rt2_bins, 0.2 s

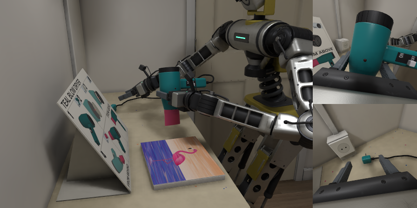R 564 -228 889, 83 -39 -41, -43 -90 0, 80. L 417 56 966, 39 -92 -4, -92 -38 -13, 77. Base. Camera 631 991 1248, -16 -93 -32, -98 19 -4

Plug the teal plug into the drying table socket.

0 132 127 124 128 128 128 69 128 128 128 128 128 128 101 128 128 128
